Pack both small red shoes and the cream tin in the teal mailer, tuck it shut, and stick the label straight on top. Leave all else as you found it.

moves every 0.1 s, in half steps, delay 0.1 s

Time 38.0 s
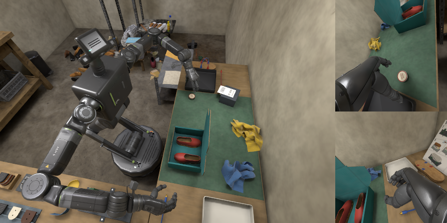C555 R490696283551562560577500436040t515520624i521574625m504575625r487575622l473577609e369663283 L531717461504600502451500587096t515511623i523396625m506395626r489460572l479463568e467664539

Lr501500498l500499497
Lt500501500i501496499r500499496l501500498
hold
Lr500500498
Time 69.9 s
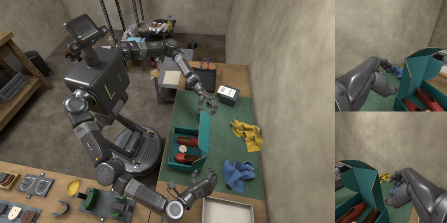C555 R529693305522558579593463502048t515516624i521578626m504578625r488579622l472581609e428674300 L544694383491558419415538536048t515485624i524422625m506422625r490460566l478461560e496668501

R500500550501500494500 L484498452499500496500
R496500551500500493500 L479498453500500493500
R490502550498500491500 L471502459498500491500
R475502544497500490500t501499500 L461504472497500490500t501500500
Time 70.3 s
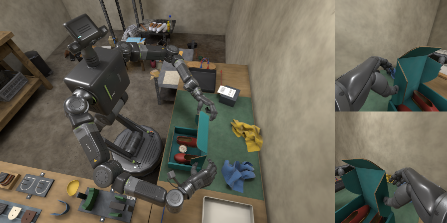C555 R530694315524558578591459502048t514516624i521578626m504578625r488579622l472581609e422679299 L541694373493558419416541536048t514485624i524422625m506422625r490460566l478461560e496676494

R461506535498500491500 L452506486497500490500
R451510525498500491500e442520484 L446510498497500490500t502500500
R447514520499500488500t502500500e441520485 L444514505497500490500
R445522514499500488500 L443524508496500488500
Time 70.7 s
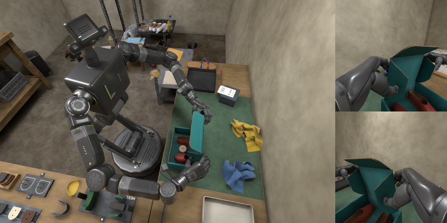C555 R522696321528557577588453503049t514515624i521579626m504578625r488579622l472581609e411684296 L532696371498557418419548535049t514485624i524421626m506422625r490460566l478461560e490687494

R447530513498500487500 L446530508496500488500
R450536510498500487500t503501501 L450536510498500487500t503499500
R456540508499500486500 L454540512496500485500
R462542503499500486500i500497499 L461544512496500485500i500503499
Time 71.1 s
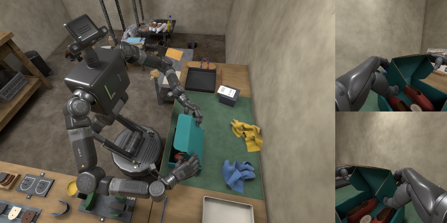C555 R512702323534555576583444504050t515514625i521580626m504579625r488579622l472581609e400690297 L522702372503556417424555534049t515485624i524420626m506422625r490460566l478461560e480699496

R466544501498500487500 L467546513498500487500
R473540498498500487500 L475542514497500490500i499503500
R476536495497500490500t501502499i500498500 L481538517497500490500
R483526491500500493500 L489528518498500491500
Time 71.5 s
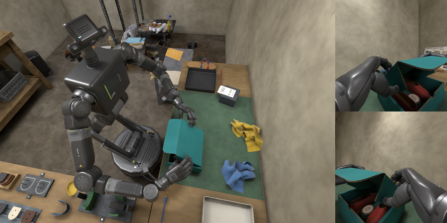C555 R506711323539553575577436505049t516514625i521578625m504580625r488579622l472581609e395697301 L516711375508553416430563533049t516485624i524422625m506420625r490460566l478461560e468709497

R486516485499500496500t501498500i500502501m500501500r500504500l500504500 L493518520t501502501i500498500m500499500
R491502474t501493500i500508501m501505500r500507500l501507500 L501504527499500498500t501509501i500491500m500492500
R492486466498500501500t501492499i500507500m501506499 L507494535498500501500t501517500i500483500m500485499
R496458465497502512500t500494500m500504500 L519494541502502509500t500520499i500481500m500481499
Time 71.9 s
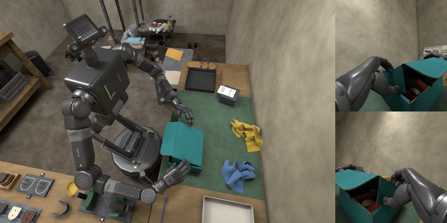C555 R503714318541552575575434505057t516511625i521583626m504583626r488584622l472586609e394697301 L515714379510552415432566533060t516491625i524416626m506415626r490460566l478461560e464709501

R501436474495504524500t499498500l500501500 L529498538503504518500t499514499i500487499m500487500
R506420488494506532500 L538504527505504526500t499506499i500492499m500494500
R510418503495506536500t499501500 L541512514507506532500i500498500m500499500
R510416510495506536500 L542516506508506534500i500501500
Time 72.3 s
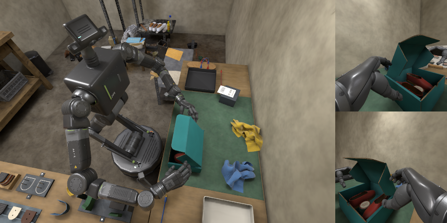C555 R503701314533561572586448505063t516508624i521585625m504586625r488586622l473588609e393684292 L521715386500555417424555536094t516507624i524398625m507399625r490460566l478461560e475698507

R510416510493506538500 L544518505507506532500t499500500
R508418511493506538500 L539518505507506532500i500501500
R509418516493508538500e533426480 L540518507507506532500
R512422536494508535500 L540518507508506534500
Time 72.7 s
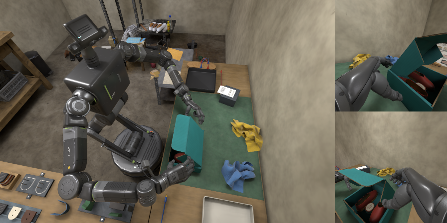C555 R505686316518571568596473502062t515508624i521585625m504586626r488586622l473588609e397668286 L529719386483557420416533542093t515507624i524400625m507399625r490460566l478461560e489682505

R516432561496506531500 L541518504508506534500
R519460588497504520500 L540520503507506532500
R520482603499502508500 L536520498507506530500
R519496611 L525522483508504524500e532460436
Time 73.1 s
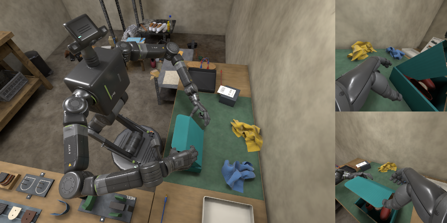C555 R508675329508576565600491499062t515508624i521585625m504586626r488586622l473588609e407662286 L537723387466554423412511546093t515507624i524400625m507399625r490460566l478461560e500664494

R517500608 L511524469505504516500e520490437
R515502606 L497526457502502509500e512510443
R515500599 L490520457e506518458
R512498582 L485516464e501520472
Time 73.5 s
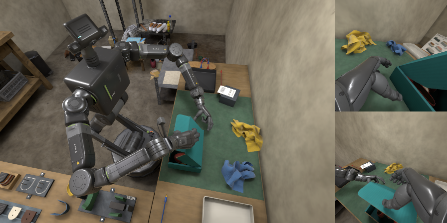C555 R512676351507575565600491499062t515508624i521585625m504586626r488586622l473588609e416663290 L539728380459552425412500548093t515507624i524400625m507399625r490460566l478461560e503664483

R508498557 L483510475e498518484
R503498530 L488504487e498512491
Le499506498
hold
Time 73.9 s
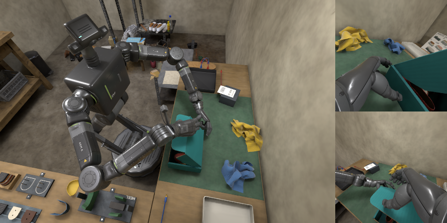C555 R514676361507575565600491499062t515508624i521585625m504586626r488586622l473588609e420663291 L537730375459553425412500548093t515507624i524400625m507399625r490460566l478461560e502667481

hold
L498498501
hold
hold
R491514502500498500500 L494498502
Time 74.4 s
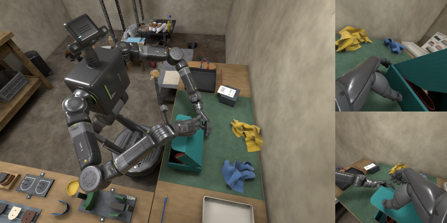C555 R514676360508575565600491499062t515508624i521585625m504586626r488586622l473588609e420663291 L537730375459553425412500548093t515507624i524400625m507399625r490460566l478461560e502667482

R485530504500496497500 L488498504503498500500
R478540504498498491500 L484498505
R474540505497500490500 L486496505500498500500
R469542506498500487500 L490498503
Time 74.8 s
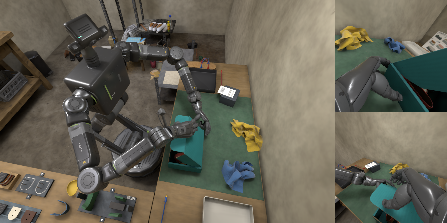C555 R510683361510575565599486501062t516508624i521585625m504586626r488586622l473588609e415667290 L534731376460553425412500547093t515507624i524400625m507399625r490460566l478461560e502667484

R469542506498500487500e464514492
R469542506498500487500
R474540505498500484500t498501500
R478540504496500478500
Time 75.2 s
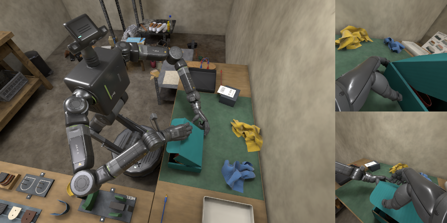C555 R505692362517575564597477501063t517508624i521585625m504586626r488586622l473588609e407670289 L534731376460553425412500547093t515507624i524400625m507399625r490460566l478461560e502668484

R485538504494500472500t497501500
R491538502494500469500
R493538500495500466500
R500540500495500471500t496502500
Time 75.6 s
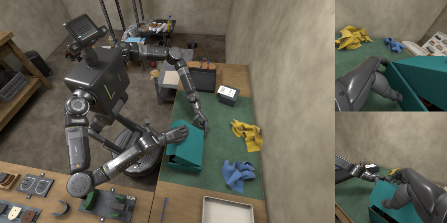C555 R503699362533572561590457502063t517507624i521585625m504586626r488586622l473588609e400677290 L534731376460553425412500547093t515507624i524400625m507399625r490460566l478461560e502668484

R509540498497500480500
R516540498498500487500
R518542497497500492500t495503500
R509542498497500492500
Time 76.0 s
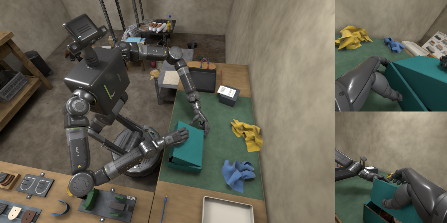C555 R505708362540569560585448503063t516507624i521585625m504586626r488586622l473588609e399682292 L534730376460553425412500547093t515507624i524400625m507399625r490460566l478461560e502668484

R500540500497500490500
R493538500
R491532502t495503500
R496520501t495503500
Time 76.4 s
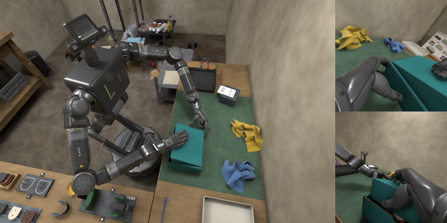C555 R504715362543568559583444504063t515507625i521585625m504586626r488586622l473588609e397687294 L534731376460553425412500547093t515507624i524399625m507399625r490460566l478461560e502668484

hold
R502504499t496503499
Rr499498500
hold
Li500501500
hold
Rr500497500 Li500501501
hold
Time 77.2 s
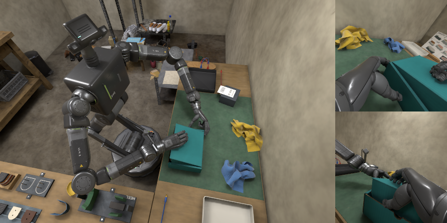C555 R504716362544568559582443504062t515508624i521585625m504586626r488587621l473588609e396687294 L534731376460553425412500547093t515507624i524399625m507399625r490460566l478461560e502668484

L500500500
Li500502500
Rt496503500r499497500
hold
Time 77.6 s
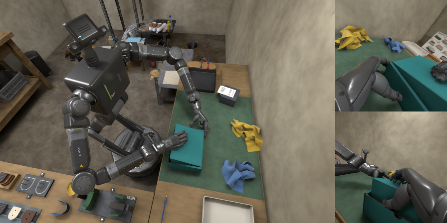C555 R504716362544568559582443504062t515508624i521585625m504586626r488587621l473588609e396687294 L534731376460553425412500547093t515507624i524400625m507399625r490460566l478461560e502668484

hold
R487496500504502505500t496499500i500504500m500504500r499501501l500503499 L513494510500502500500
R472490503504502509500t496498500 L526486521500504500500
R461486505506502511500t496496500r500501500 L529466541
R456486505506500511500t498495500 L519448558500502497500t500496500i500503500m500503500
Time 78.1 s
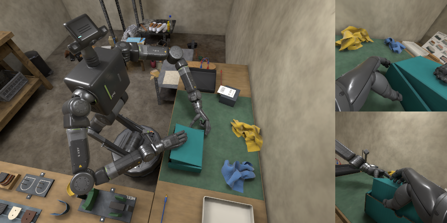C555 R500715363542568560584446503066t512508624i521588625m504589626r486591622l473591608e392687294 L537729379459553426412500548092t515507624i524400625m507399625r490460566l478461560e503663485

R458490501506500515500t502497500r501497500 L516434573496500488500t500490500i500508500m500509500
R464500495505500519500t504499500 L513432573492500476500t500487500i500511500m500512500
R476512491505500519500r501495500l500499500 L509444558486498458500t500487500i500511500m500512500
R483520491503500518500r500494500 L506458541480496445500t500487500i500511500m500512500
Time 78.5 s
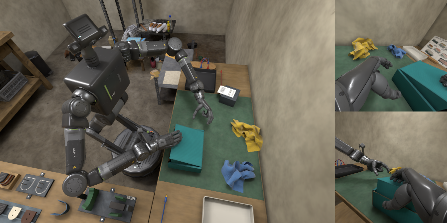C555 R492714362535570563589455501070t514504624i521589625m504590626r488593622l473591608e388683291 L541717393466555424413512548071t515496624i523411626m507409625r490460566l478461560e498660501

R491524492504500515500r500494500l500501500 L507470535477496437500t500487500i500511500m500512500
R494522495503500510500r499495500 L509468536476494433500t500489500i500511500m500512500
R496522498502500509500 L510470540479488436500t500490500i500512500m500512500
R496520498502500509500r499496500 L513472553480476445500t500495500i500504500m500507500
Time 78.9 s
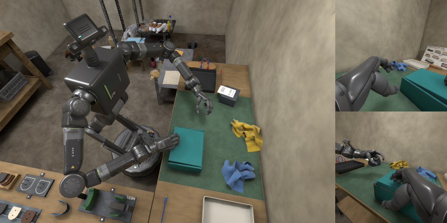C555 R491719361528571564593464500070t515505624i521589625m504590626r488589621l473592608e389680290 L544710399493552415427555540041t515481624i523425626m507425625r490460566l478461560e485680511

R496518498500500507500 L518474564483464458500i500502499m500502499r500500499l501500499
R499510498501500504500 L522482569491452484500t500501500i500503500m500502500r500499500l501500500
L524490565496446511500t500497500i500505500m500503500
R497496500r499498501 L526498571497444532500t500496499i500501500m500502500
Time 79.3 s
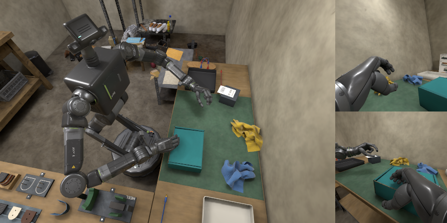C555 R490721361526572565594467500070t515505624i521589625m504590626r488589621l473592608e390679290 L549704412526544414433573517032t515478624i524430625m506430625r490460566l479461559e466700514

R497478500 L531506580493446550500t500497500i500502500m500502500e412586454
R504456495500502503500t500505500i500494500m500495500r500494500l500495501 L530512585487458562500t500497500i500503500m500502500e452542476
R513438485501504504500 L528516579479478571500t500501500i500501500m500501500r500501500e500484523
R524442469500506507500i500494500m500495500r500495500l500494500 L525522569473496573500t500497500i500502500m500501500e532442559
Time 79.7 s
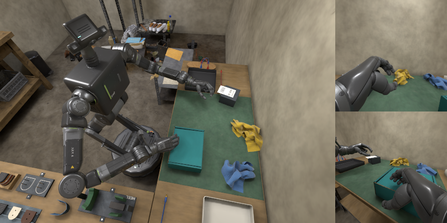C555 R490716360525572564595468499065t515507624i521586625m504587626r487585622l473588609e390677288 L555706428535551422411544489025t515473624i523434625m506433625r490459566l479461560e456708511

R537456449501510512500t500504500i500495500m500495500r500495500l500495500 L522520559469506569500t500500501i500499500m500499500e546412573
R548474434501512514500t500504500i500495500m500495500r500495500l500495500 L519524558473508563500e540420560
R550480427502514516500t500504500i500495500m500495500r500495500l500495500 L522518569486514548500t500501500e527448529
R548484428502512516500t500504500i500495500m500495500r500495500l500495500 L522518576498522534500e526474505
